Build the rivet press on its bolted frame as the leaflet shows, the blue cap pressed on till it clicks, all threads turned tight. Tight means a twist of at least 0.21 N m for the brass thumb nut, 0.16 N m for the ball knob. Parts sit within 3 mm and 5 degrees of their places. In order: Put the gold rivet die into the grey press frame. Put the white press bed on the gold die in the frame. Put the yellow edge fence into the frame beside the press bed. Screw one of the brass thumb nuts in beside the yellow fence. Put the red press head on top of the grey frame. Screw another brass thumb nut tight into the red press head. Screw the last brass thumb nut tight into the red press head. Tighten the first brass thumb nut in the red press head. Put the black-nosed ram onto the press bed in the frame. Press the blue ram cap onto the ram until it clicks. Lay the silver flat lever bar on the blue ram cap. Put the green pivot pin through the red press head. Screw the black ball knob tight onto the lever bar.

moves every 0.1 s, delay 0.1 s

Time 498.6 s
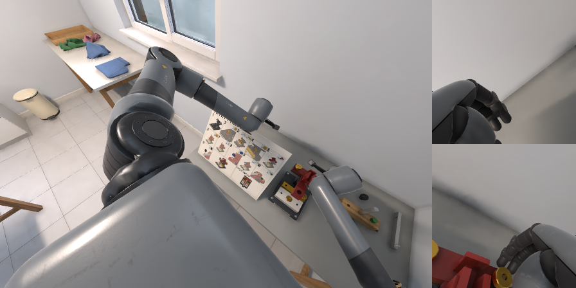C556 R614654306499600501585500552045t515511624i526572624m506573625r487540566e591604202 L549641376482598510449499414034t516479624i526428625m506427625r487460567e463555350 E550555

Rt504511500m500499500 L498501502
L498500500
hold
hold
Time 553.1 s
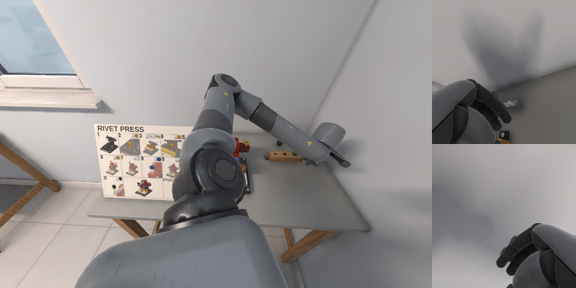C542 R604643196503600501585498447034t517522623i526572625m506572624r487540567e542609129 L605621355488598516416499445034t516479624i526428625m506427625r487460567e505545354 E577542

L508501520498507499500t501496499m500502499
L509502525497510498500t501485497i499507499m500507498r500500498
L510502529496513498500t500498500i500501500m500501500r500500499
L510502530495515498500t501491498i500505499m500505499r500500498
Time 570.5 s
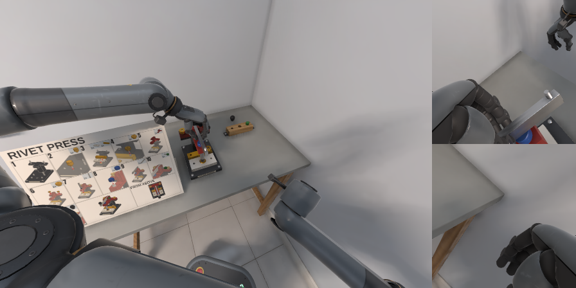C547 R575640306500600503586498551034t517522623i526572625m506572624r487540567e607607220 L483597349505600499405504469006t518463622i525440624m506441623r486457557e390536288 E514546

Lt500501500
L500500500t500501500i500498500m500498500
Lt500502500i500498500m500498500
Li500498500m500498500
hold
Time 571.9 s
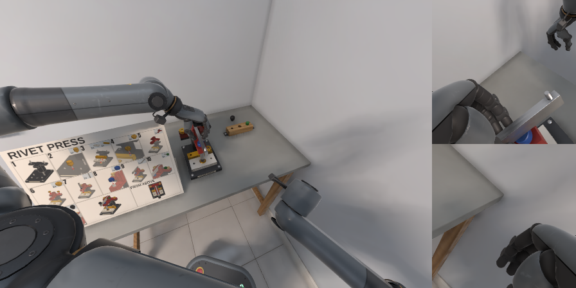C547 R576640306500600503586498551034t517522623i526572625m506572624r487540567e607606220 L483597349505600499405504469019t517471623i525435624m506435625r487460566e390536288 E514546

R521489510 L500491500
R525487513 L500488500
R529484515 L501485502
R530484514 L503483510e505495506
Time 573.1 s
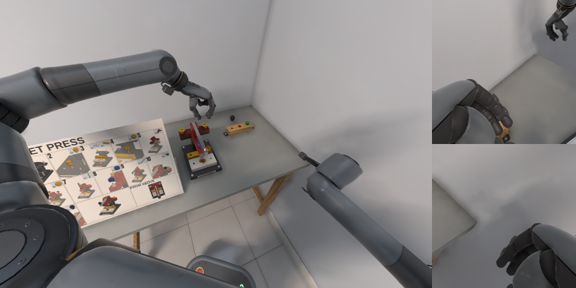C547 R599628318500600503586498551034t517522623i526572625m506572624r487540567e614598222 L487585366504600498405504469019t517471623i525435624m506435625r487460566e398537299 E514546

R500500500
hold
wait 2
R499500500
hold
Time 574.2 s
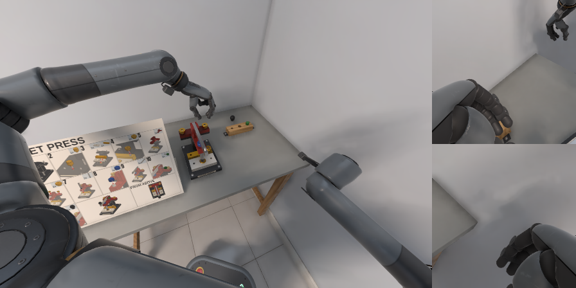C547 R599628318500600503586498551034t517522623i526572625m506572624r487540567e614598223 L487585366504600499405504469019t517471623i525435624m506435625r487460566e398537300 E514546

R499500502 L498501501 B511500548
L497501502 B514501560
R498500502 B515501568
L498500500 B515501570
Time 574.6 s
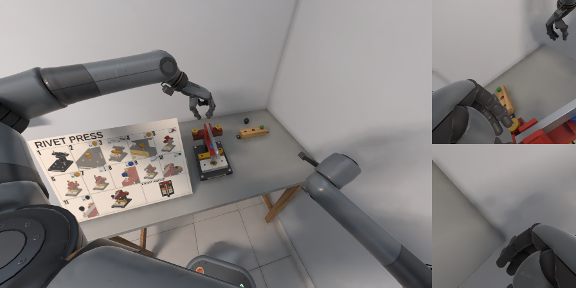C547 R599628318500600503586498551034t517522623i526572625m506572624r487540567e614599223 L487585366504600499405504469019t517471623i525435624m506435625r487460566e398537299 E514546

B515501569
L500499499 B515501564
B513501554
B510501541
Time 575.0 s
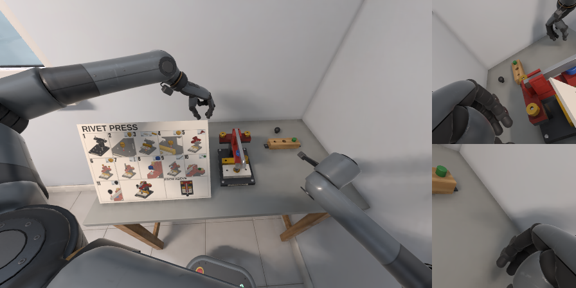C547 R599628318501600503586498551034t517522623i526572625m506572624r487540567e614599223 L487585366505600499405504469019t517471623i525435624m506435625r487460566e398537299 E514546

R501500499 L501499499 B506500526
L502499498 B502500510
R502499497 L503499498
L502499499
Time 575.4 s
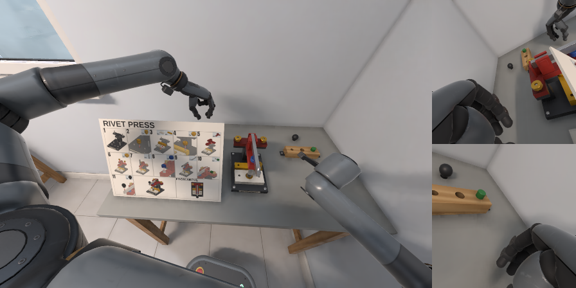C547 R599628318501600503586498551034t517522623i526572625m506572624r487540567e614599223 L487585366505600499405504469019t517471623i525435624m506435625r487460566e398537299 E514546

hold
hold
hold
R500500500
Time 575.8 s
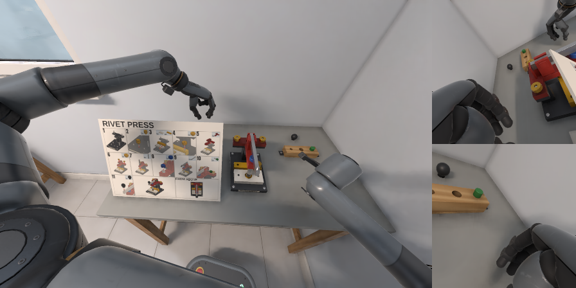C547 R599628318500600503586498551034t517522623i526572625m506572624r487540567e614598222 L487585366504600499405504469019t517471623i525435624m506435625r487460566e398537299 E514546

hold
hold
hold
R502498507499498500500t500499500i500501500m500501500
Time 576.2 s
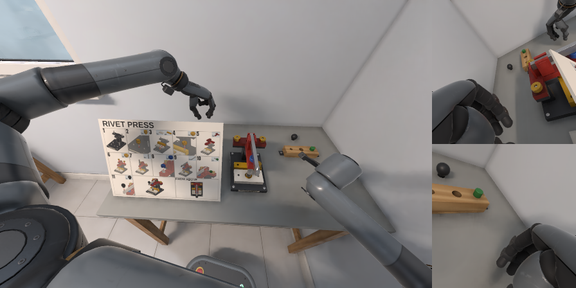C547 R599628318500600503586498551034t517522623i526572625m506572624r487540567e614598223 L487585366504600499405504469019t517471623i525435624m506435625r487460566e398537299 E514546

R504497514499496499500
R507495521498493499500
R509494527497490498500
R510492531496487497500
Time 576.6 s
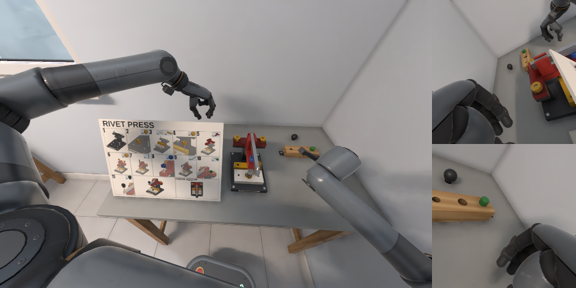C547 R601627325502600500581499558035t516521623i526573625m506573624r487540567e614597227 L487585366504600499405504469019t517471623i525435624m506435625r487460566e398537299 E514546

R509492532496485497500
R509491531496484497500
R509492530496483496500e504485520
R509492529497483496500e504485519
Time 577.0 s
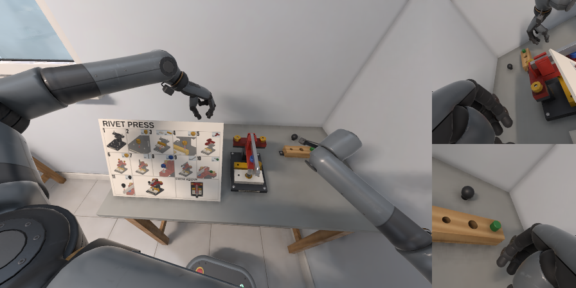C547 R605624338507600494566499575036t516521623i526573625m506573624r487540567e616593237 L487585366504600499405504469019t517471623i525435624m506435625r487460566e398537299 E514546

R509493529497484496500e501488519
R509493530497484496500e499489520
R509492532498484495500e498488521
R509494531498486495500
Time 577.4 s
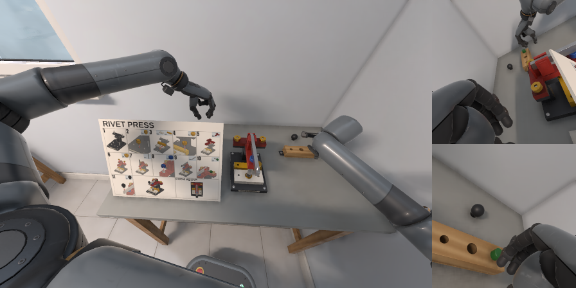C547 R609621352516598492545500589036t516521623i526573625m506573624r487540567e616587246 L487585366504600499405504469019t517471623i525435624m506435625r487460566e398537299 E514546

R508497528499489496500
R506503521500492498500
R504507513500494499500
R502506505
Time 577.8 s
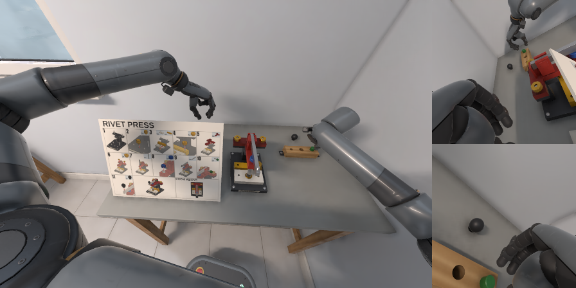C547 R613621362522597492531501595036t516521623i526573625m506573624r487540567e614584255 L487585366504600499405504469019t517471623i525435624m506435625r487460566e398537299 E514546

R501502501
hold
hold
R501504499
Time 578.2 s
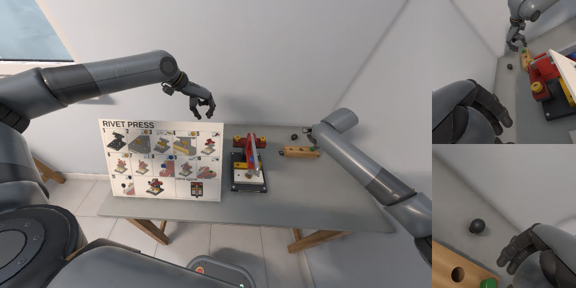C547 R613622363522597493529500596036t516521623i526573625m506573624r487540567e614584255 L487585366504600499405504469019t517471623i525435624m506435625r487460566e398537299 E514546

R502509498
R502511498
R501511499500500499500
R500509499
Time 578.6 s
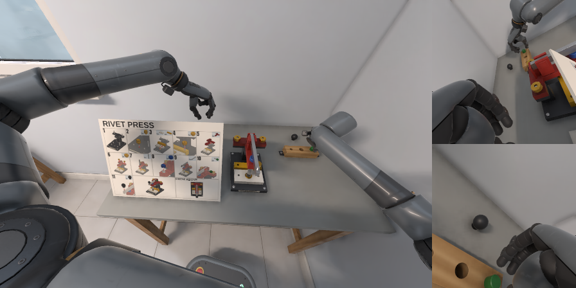C547 R614626363522597493530500596036t516521623i526573625m506573624r487540567e613585255 L487585366504600499405504469019t517471623i525435624m506435625r487460566e398537299 E514546

R500506499t500502500i500496500m500498500
R500504500t501504500i500497500
R500504500t502516497i499491498m500493498r500500498
Rt500501500i500498500m500499500r500500499
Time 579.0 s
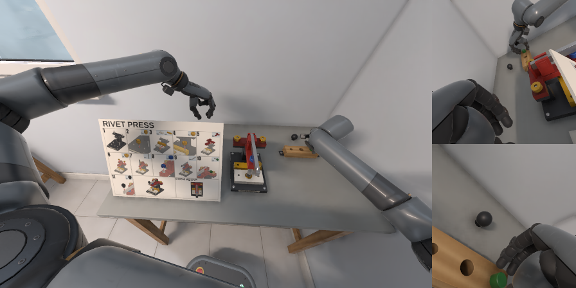C547 R614628363523597493529500596031t517524623i526570625m506571624r487540567e613586254 L487585366504600499405504469019t517471623i525435624m506435625r487460566e398537299 E514546

Rt500503499i500496499m500498499r500500499
Rr500500499
Rm500499500r500500498
Rt500501500
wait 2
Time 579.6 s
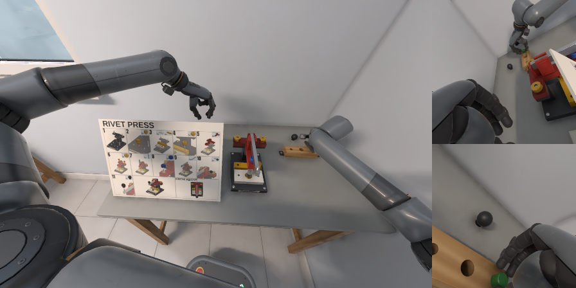C547 R614629363523597493530500596023t517529622i526569624m506568624r487540564e613586254 L487585366504600499405504469019t517471623i525435624m506435625r487460566e398537299 E514546

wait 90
R500497499
R500494499
R500492500
R500491500t500503500i500497500m500498500
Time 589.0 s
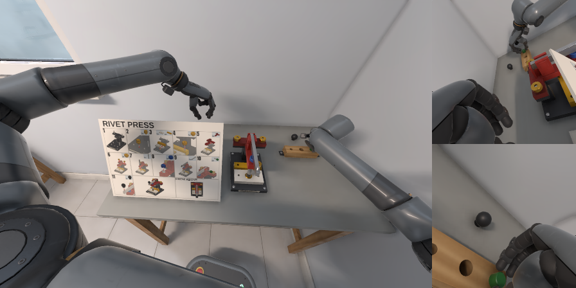C547 R614627363523597493530500596022t517529622i525566624m506568624r487540564e613586254 L487585366504600499405504469019t517471623i525435624m506435625r487460566e398537299 E514546

R500490500t499498501i500501501m500499501r500500503
R499488500t499501501i500498501m500494501
R497483499500500503500t500501501i500497501m500496501
R494478497501500506500t500503501i500495500m500495500
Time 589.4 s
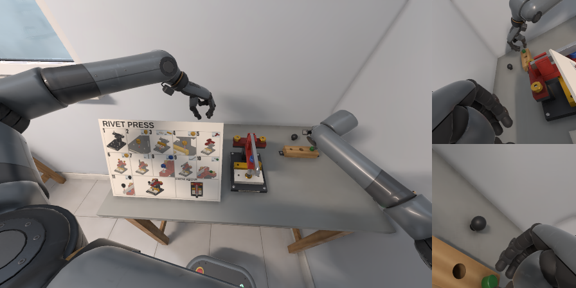C547 R614622363523597493529500596019t517529623i525565625m506565625r487540566e614585255 L487585366504600499405504469019t517471623i525435624m506435625r487460566e398537299 E514546

R485478494502499510500t500504501i500495500m500495500
R476482492503499515500t500502499i500497499m500498499e505498492
R474486491503499517500t502517494i499490497m500491496r500500498
R475489491503498518500t500502500i500499500m500499500r500500501
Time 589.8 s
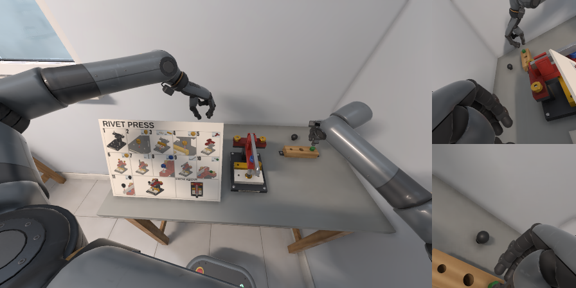C547 R606614360505600497528502596010t517533623i525559624m506560624r487540567e615584252 L487585366505600499405504469019t517471623i525435624m506435625r487460566e398537299 E514546

R477491492503498518500r500500501
R479492493503499518500r500500501
R479492493502499519500
R480492493502498519500t500499500
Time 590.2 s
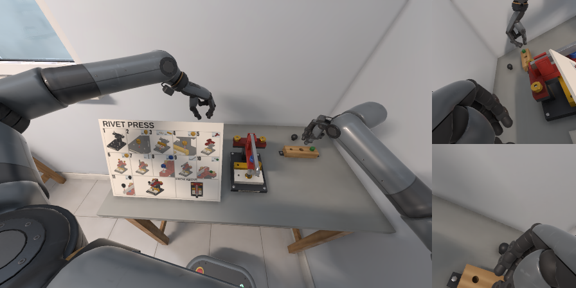C547 R595610357478598501526505597007t517535624i525559625m506559625r487540567e616586248 L487585366505600499405504469019t517471623i525435624m506435625r487460566e398537299 E514546

R481493493502498518500
R481494493502498518500
R481494493502498518500
R481493493502499518500
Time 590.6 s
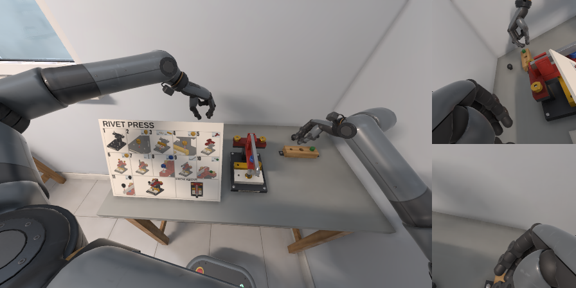C547 R585606354452588503521508597008t517535624i525559625m506559625r487540567e615591244 L487585366505600499405504469019t517471623i525435624m506435625r487460566e398537299 E514546

R481493494502499518500
R481494494502498518500
R480495493502498518500
R479494493502499518500
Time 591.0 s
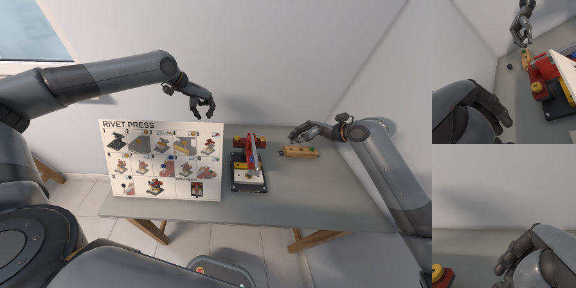C547 R577603351431572504517510598008t517535624i525559625m506559625r487540567e612596241 L487585366505600499405504469019t517471623i525435624m506435625r487460566e398537299 E514546

R479494493501499518500
R478493493501498518500
R476494493501498518500
R474494493501498518500
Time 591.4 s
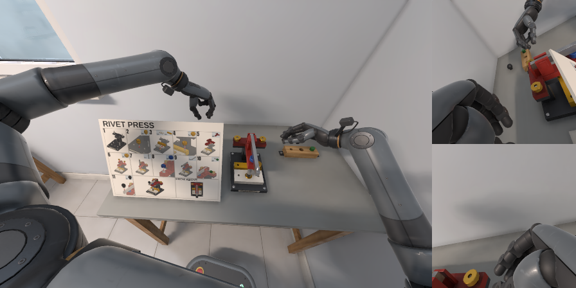C547 R567599348414551504512512599008t517535624i525559625m506559625r487540567e608603237 L487585366504600499405504469019t517471623i525435624m506435625r487460566e398537299 E514546

R472497492501498517500
R472499493501499516500
R476503495500499512500
R483506498500499507500
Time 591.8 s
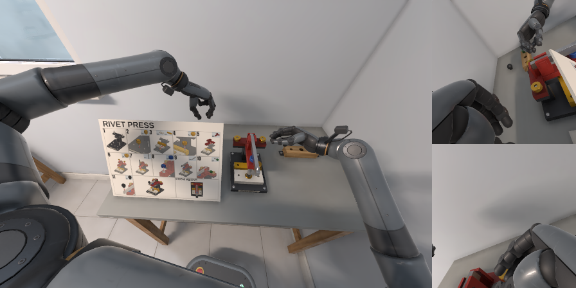C547 R554597345404528503507513599008t517535624i525559625m506559625r487540567e601610234 L487585366504600499405504469019t517471623i525435624m506435625r487460566e398537299 E514546

R491505499500500504500
hold
R500500500500500500500
hold
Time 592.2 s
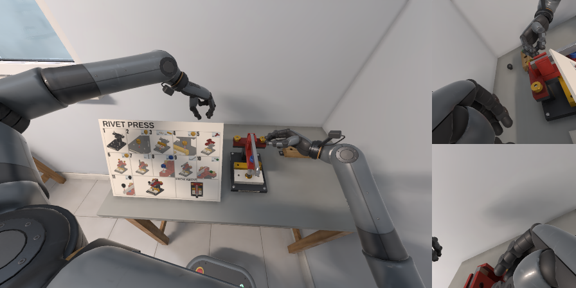C547 R551599344403523503506514599008t517535624i525559625m506559625r487540567e598613233 L487585366504600499405504469019t517471623i525435624m506435625r487460566e398537299 E514546

hold
R500496500
R500492500
R500489499
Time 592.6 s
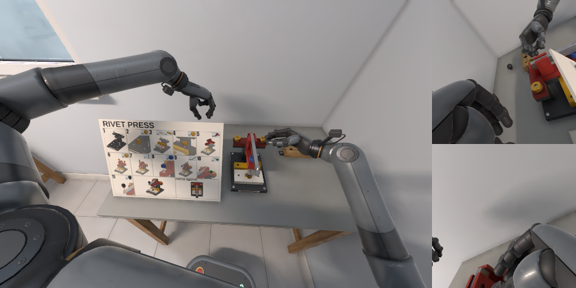C547 R551597345403523503506513599008t517535624i525559625m506559625r487540567e598612233 L487585366504600499405504469019t517471623i525435624m506435625r487460566e398537299 E514546

R501487499500500499500
R506485496500500498500
R512484491500500496500
R523491484500501492500
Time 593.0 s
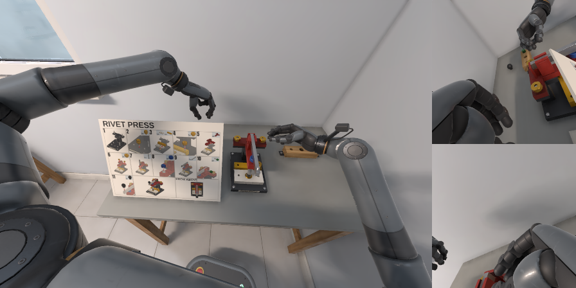C547 R553592343403525503506513599008t517535624i525559625m506559625r487540567e600611234 L487585366505600499405504469019t517471623i525435624m506435625r487460566e398537299 E514546

R532500477500501488500
R536506474500501485500
R537507473499501482500
R535506475499501482500
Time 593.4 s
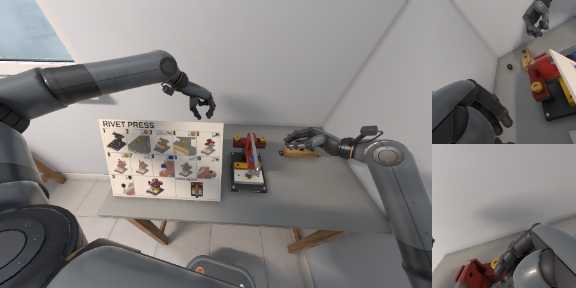C547 R567593334410544505511512599008t517535624i525559625m506559625r487540567e607606226 L487585366505600499405504469019t517471623i525435624m506435625r487460566e398537300 E514546

R533506476499501482500
R531506477499501481500
R530506478499501481500
R529505479498502482500
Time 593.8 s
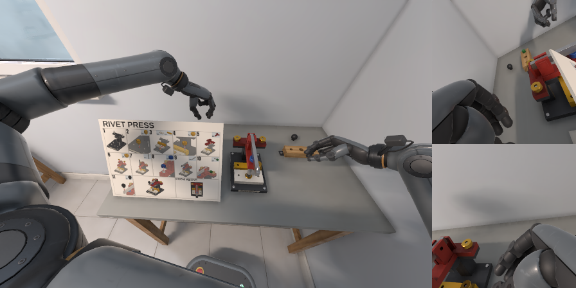C547 R582596323426567506516510598008t517535624i525559625m506559625r487540567e613600215 L487585366505600499405504469019t517471623i525435624m506435625r487460566e398537299 E514546

R528506479498502482500
R528506479498501482500
R528506479498501482500
R529506479498501482500
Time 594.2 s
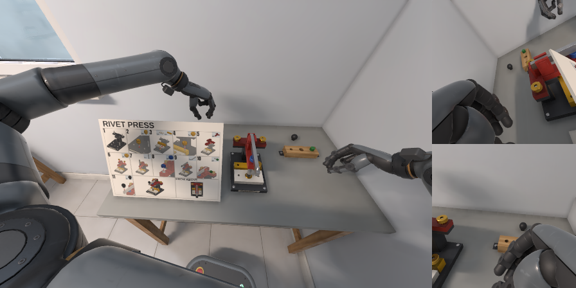C547 R595599314447585505521507598008t517535624i525559625m506559625r487540567e616594206 L487585366505600499405504469019t517471623i525435624m506435625r487460566e398537299 E514546

R529507478498501481500
R530508477498502481500
R532508476498502482500
R534509475497502483500
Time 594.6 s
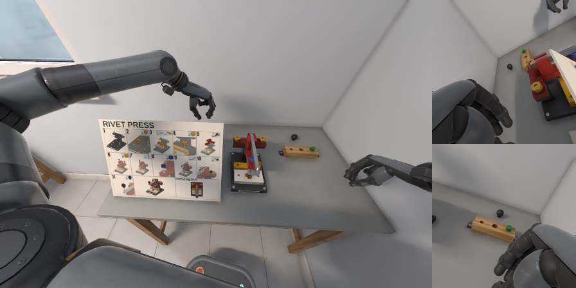C547 R609603304473596504525503597008t517535624i525559625m506559625r487540567e615589196 L487585366505600499405504469019t517471623i525435624m506435625r487460566e398537299 E514546

R534509475497501484500
R531508478498501486500
R526507481499501489500
R520505485499501493500
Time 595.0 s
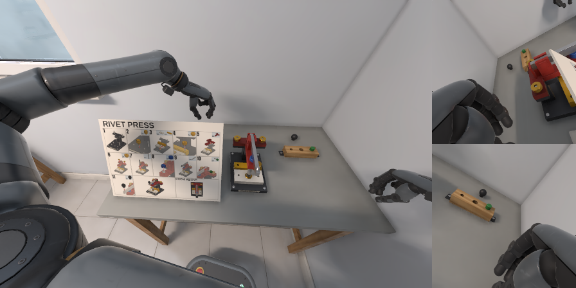C547 R624606294495600501527500596008t517535624i525559625m506559625r487540567e612588187 L487585366505600499405504469019t517471623i525435624m506435625r487460566e398537300 E514546

R514504490499500496500
R507502495499500498500
hold
R500500500
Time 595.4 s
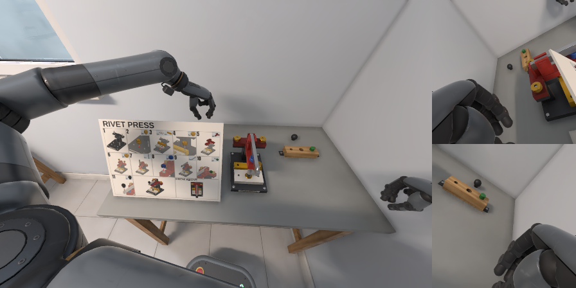C547 R629608290500600500528500596008t517535624i525559625m506559625r487540567e610588183 L487585366504600499405504469019t517471623i525435624m506435625r487460566e398537299 E514546

hold
R500500501t500497500i500503500m500503500
R498501508500498500500t500492500i501508500m500508500
R497503516500496499500t500487500i501513500m500513500
R495505524500493498500t500488500i501511500m500511500
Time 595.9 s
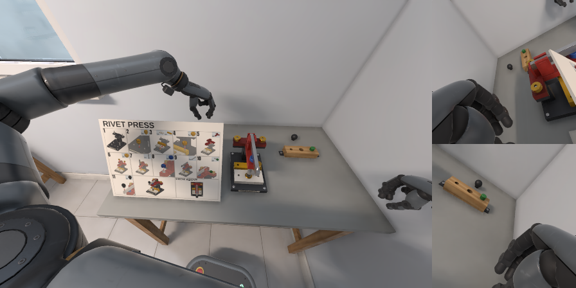C547 R629608292500600500526500597017t517530624i525563625m506564625r487540567e611587184 L487585366504600499405504469019t517471623i525435624m506435625r487460566e398537300 E514546

R494506531500491498500i501507500m500507500
R493507537500487497500t500497500
R492508540500484496500
R492507540500483496500
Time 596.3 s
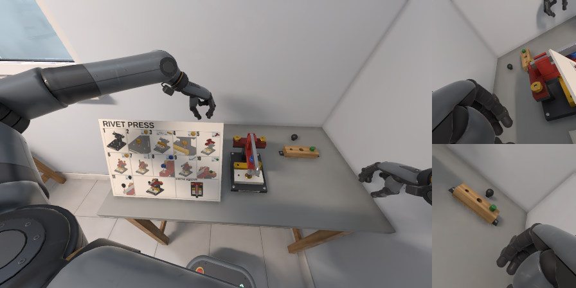C547 R626611307504600499509500600036t517521624i526573625m506573625r487540567e617584194 L487585366504600499405504469019t517471623i525435624m506435625r487460566e398537300 E514546

R492507538501482496500
R493507536501482495500
R493507535501482495500
R492506535502482496500
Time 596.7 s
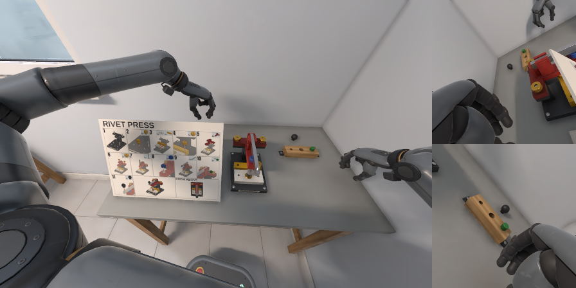C547 R623615325512599502480501598036t517521624i526573625m506573625r487540567e623581213 L487585366504600499405504469019t517471623i525435624m506435625r487460566e398537299 E514546

R492506535502482497500
R492507536502482496500
R493507536502482496500
R492508538503483497500
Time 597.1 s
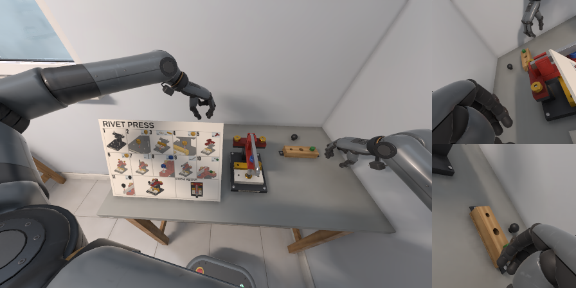C547 R620618339516599507457501590036t517521624i526573625m506573625r487540567e623582225 L487585366504600499405504469019t517471623i525435624m506435625r487460566e398537299 E514546

R492508540503484497500
R492507538503486497500
R493506533502488497500
R495505525502492498500
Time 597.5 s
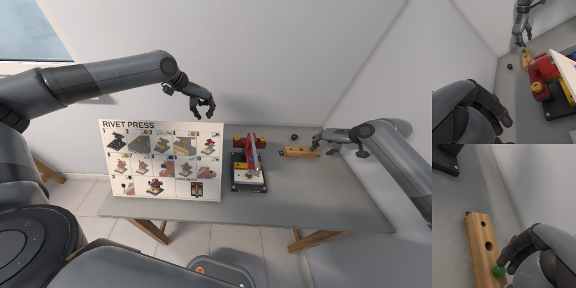C547 R616622357518597514436501577036t517521624i526573625m506573625r487540567e618584246 L487585366504600499405504469019t517471623i525435624m506435625r487460566e398537299 E514546

R497503518501495499500
R498501509
hold
hold
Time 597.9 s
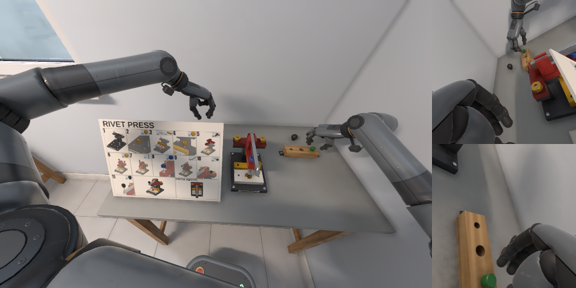C547 R615623362518597516432501574036t517521624i526573625m506573625r487540567e616583251 L487585366504600499405504469019t517471623i525435624m506435625r487460566e398537299 E514546

R501500499
hold
R499504501
R498508502
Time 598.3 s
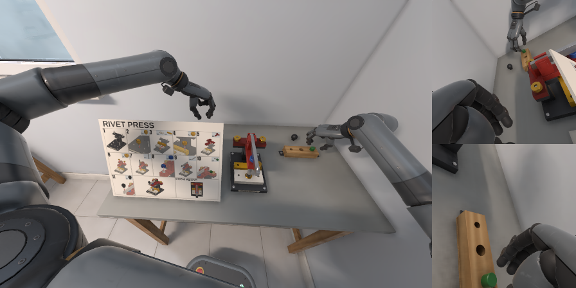C547 R615623362518597516433500574036t517521624i526573625m506573625r487540567e616584251 L487585366504600499405504469019t517471623i525435624m506435625r487460566e398537299 E514546

R499510501501500500500
R500509500
R500507500
R499505500t500504500i500497500m500497500
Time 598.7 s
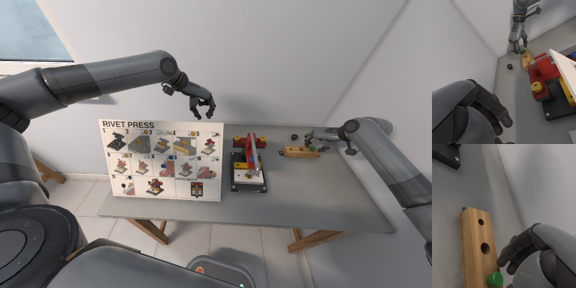C547 R615627363518597517433500574036t517521624i526573625m506573625r487540567e615585251 L487585366504600499405504469019t517471623i525435624m506435625r487460566e398537299 E514546

R499504500t500506499i500498499m500498499
R500504500t501516497i499493499m500493498r500500498
Rt500502500i500499500m500499500r500500499
Rt501509498i500495499m500495499r500500498
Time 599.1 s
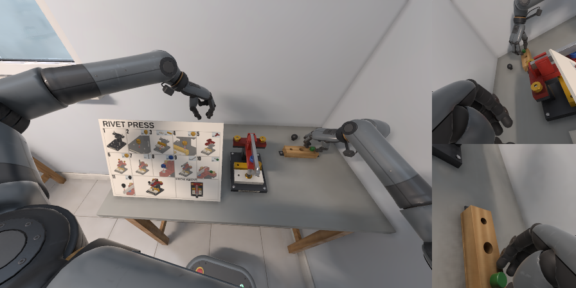C547 R615629363518597517433500574022t517530622i526569624m506568623r487540566e615586251 L487585366505600499405504469019t517471623i525435624m506435625r487460566e398537299 E514546

Rt502514495i499492498m500493498r500500497
Rt503527489i499485496m500486495
Rt504528488i499485496m500486495r500500497
Rt504528488i499483495m500489496r500500497
